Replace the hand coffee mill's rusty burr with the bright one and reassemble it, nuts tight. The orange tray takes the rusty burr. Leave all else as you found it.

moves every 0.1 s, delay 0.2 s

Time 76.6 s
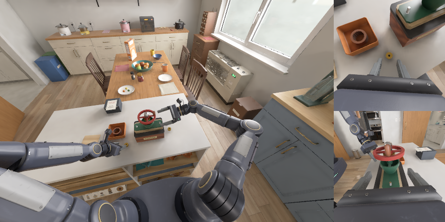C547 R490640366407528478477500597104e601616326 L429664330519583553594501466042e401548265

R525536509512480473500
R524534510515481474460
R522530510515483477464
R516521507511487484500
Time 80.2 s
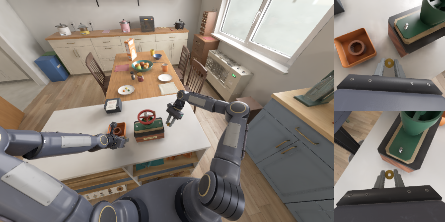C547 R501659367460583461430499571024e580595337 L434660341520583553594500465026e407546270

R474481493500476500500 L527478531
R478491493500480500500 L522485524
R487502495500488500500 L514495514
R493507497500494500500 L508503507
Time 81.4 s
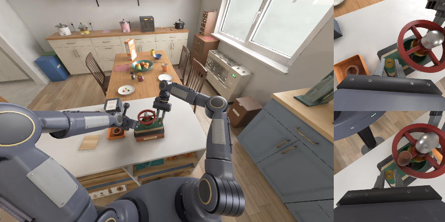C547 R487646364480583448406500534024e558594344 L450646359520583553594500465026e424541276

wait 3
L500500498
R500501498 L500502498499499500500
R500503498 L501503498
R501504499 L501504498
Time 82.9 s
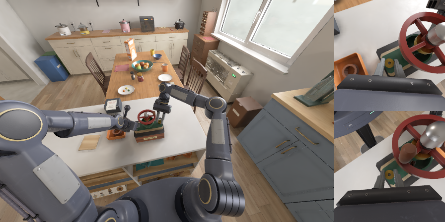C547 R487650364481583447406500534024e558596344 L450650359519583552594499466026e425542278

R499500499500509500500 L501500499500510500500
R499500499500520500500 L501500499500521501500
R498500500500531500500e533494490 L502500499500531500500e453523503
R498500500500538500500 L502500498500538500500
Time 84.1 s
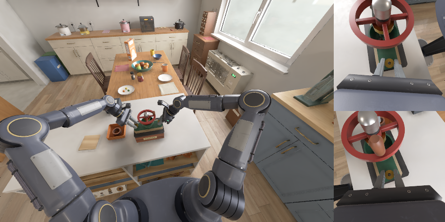C547 R486651366445583510517500599024e581572326 L450651358555583490484499401026e396570292

R501501500499528499500 L499500499501529500500
R501501500499526499500e449468479 L499500499500526500500
R501501500499523499511 L499500499500523500510
R500501499499514500500 L499500500501513500500
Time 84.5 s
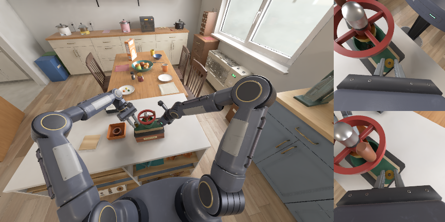C547 R486651366457583536564500577024e558548313 L450651357542583464436499423026e404581306

R500501499500502499500 L500500500501502500500
R499501499499491499500 L500500501501490500500
R499501498499482499500e543523522 L501500501501481500500
R500499499500477500500e546527522 L501499500500477500500
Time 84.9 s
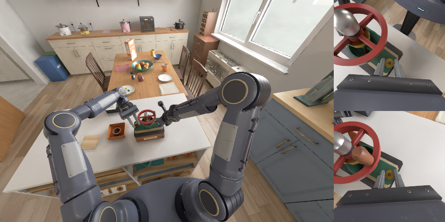C547 R487651366461583540570500571033e550544309 L450651357539583460429500430031e406582308

R499499498500472500500 L501499499500473500500
R499499498500467500500 L501499500500468500500
R500499498500463501500 L501499501501463500500
R500499497500459501500 L501499501501459500500
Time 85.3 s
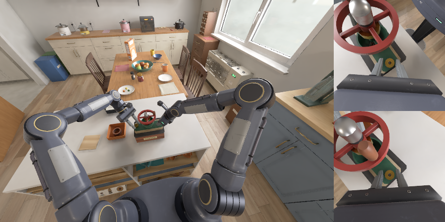C547 R486651366450584522540500591035e568555318 L451651357551583477459499409036e400577301

R499499497500455501500 L500499500500456500500
R500499497500454501500 L499499501500455500500
R501500496500453500500 L499499502501453500500
R501500496501454500500 L500499501501455500500
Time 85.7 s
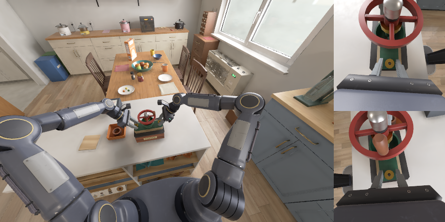C547 R486651365447583483470500595035e581584333 L451651358552584516530500405036e397562285

R501500496500454500500 L500499500501455500500
R502500497500458499500 L499499501500459500500
R502500497501465499482 L499498501500466500481
R501500498501475500500 L499498500501475500500
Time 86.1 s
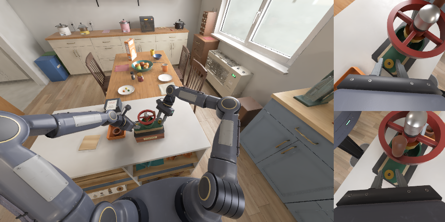C547 R487651364468583454418500557035e566594342 L450651359532583545582500443036e412548279

R501500498500486500500 L500498499501486500500
R500500499500501499500 L500499499500501500500
R499500499501515499500e515499497 L501500499499514500500
R498500499501527499500 L502501498499527500500
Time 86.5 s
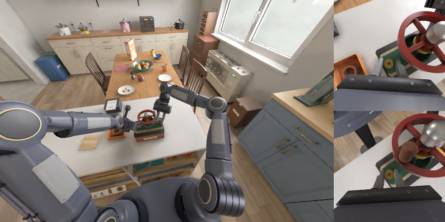C547 R487651364480583447407500535026e559596344 L450651359520583552593500464029e423543279

R498500500500537500500 L503501498500537500500
R498500500500542500500 L502500498501543500500e454535509
R498499501500544500500 L502500497501546500500
R499499501500545500500 L502500497500546500500
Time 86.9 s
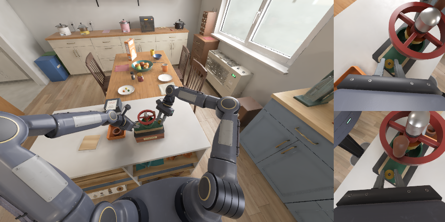C547 R486651364456583466438500578026e574590338 L451651359543583534562500422025e402555280

R499499501500546500500 L501500497500547500490
R500499502500546499500 L501500497501546499500
R500500501500546499500 L500500497501546499500
R500500501500541499500 L500500498500542499500
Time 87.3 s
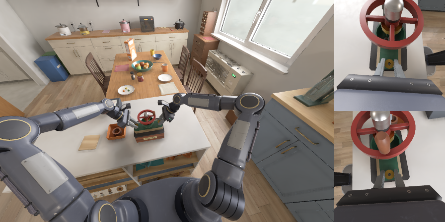C547 R486651365444583497494500600026e582579330 L451650358555584503506499400025e395566287

R501500501499534499500 L499500498500535499500
R501500500499529499500e455462479 L499500498500530499500
R501500500500526499500 L499500499500527500500
R501500500500525499500e449473478 L499500499500525500500
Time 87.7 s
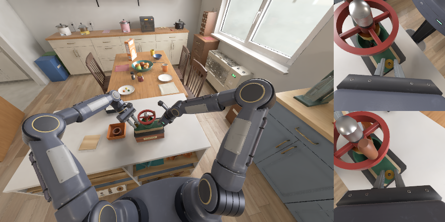C547 R486651366451583528549500587026e569556319 L451651357548583472451499413024e399578301

R501499499499518500500 L499500499500518500500
R501499499499508500500 L499500500500508500500
hold
R500499499500500499500
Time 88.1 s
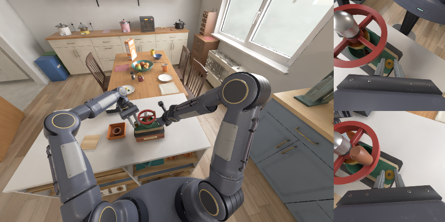C547 R487651366462583541574500568026e550544309 L451650356537583458426499433024e406583308

hold
L500500500
L500499499500500500500
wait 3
R501499499500497500510 L501500500500497500511
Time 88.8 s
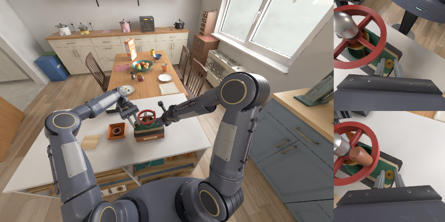C547 R487651366462583541574500567026e549544309 L451650356537583458425499434024e406583308

R500499499500493500509 L501500500501492500500
R500500498500486499500 L501500501501485500500
R500500498500479499500e542524521 L501500500500479500500
R500500498500475500500 L501499500500475500500
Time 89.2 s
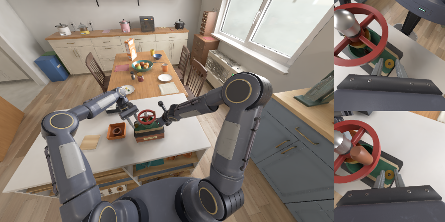C547 R487651366458583537566500575026e557547312 L451651357541583463434500425035e404581306

R499499498500470501500e547541524 L501499500500470500500
R499499498500465500500 L500500501500466500500
R499499497500460501500 L500499501500461500500
R499499497500456501500 L500499501501457500500
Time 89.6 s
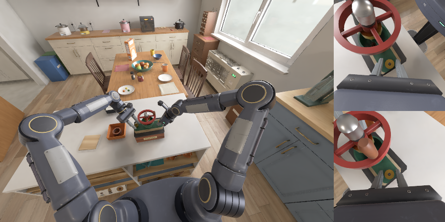C547 R486651366448583519535500594035e572558320 L451651357552583480465499406035e399577300

R500499497501455501500 L500499501501455500500
R500500496501454500500 L499499501501454500500
R501500496500453500500 L499499502501454500500
R501500496500452500500e465532526 L499499502500454500500
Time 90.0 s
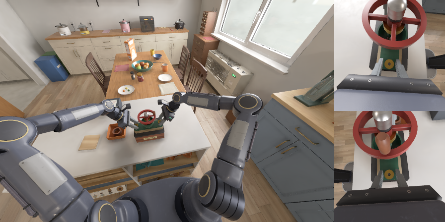C547 R486651365448583479463500593035e580585334 L451651358551583521538500407035e397561283

R501500497500456500500e460525522 L499499501500457500500
R502501497500463499500 L499499500501463500500
R501500497501469499482 L499498500501469500482
R501500498501481499500 L499498500500481500500
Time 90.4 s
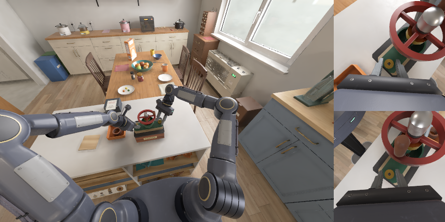C547 R487651364468582453418500557035e569594341 L451651359531583545582500443035e408550279

hold
R499499500500507500500 L500500499500507500500
R499499500500521500500 L501500499500521500500
R499499500501532500500 L503500498500532500500
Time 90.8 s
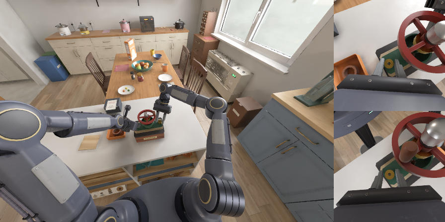C547 R487651364478583448408500540025e560596344 L450651359523583551591500459026e420544279

R499499501501538500500e538488485 L503500497500539500500
R499499501500543500500 L503500497500543500500e457537511
R499499501500545500490 L502500497500545500500
R500499502500547500500 L502500497500547500500
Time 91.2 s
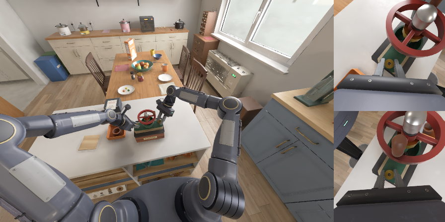C547 R486651364455583468442500581024e576590338 L451650358545583532558500418026e399557280

R500499502500548500500 L502500497501547499500
R501499502500547499500 L501500497501547499500
R501500502500546499500 L501500497500546499500
R502500501500539499500 L500500497500538499500
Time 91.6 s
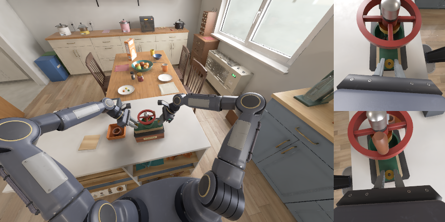C547 R486651365444583505509500600024e581572326 L451651358555584494491499400026e394572292

R502500500500533499500 L500500498500533499500
R502500500500529499500e452461478 L500500498500530499500
R502500500500526500500 L500500498500526499500
R502499499500523500511e451474478 L500500499500523499510
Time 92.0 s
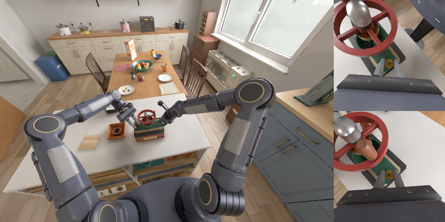C547 R486651366454583532557500582024e563551316 L451651357545583468443499418026e401581304

R501499499 L500500499500512500509
R501499498500500499500 L500500499501500500500
R500500498500487500500 L501500500501487500500
R500500498500479500500e547526522 L501499500500479500500
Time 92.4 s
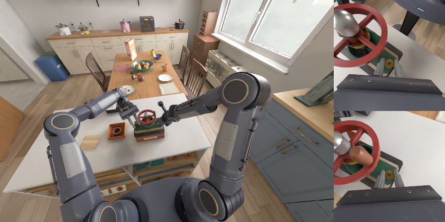C547 R487651366461583540572500570024e551545310 L451651357538583459428499431026e405584308

R501499498500474500500e550533523 L502499500500474500500
R499499497500469500500 L501499501501469500500
R498499497500465500500 L500499501501465500500
R499499498500460500500 L500499501500461500500
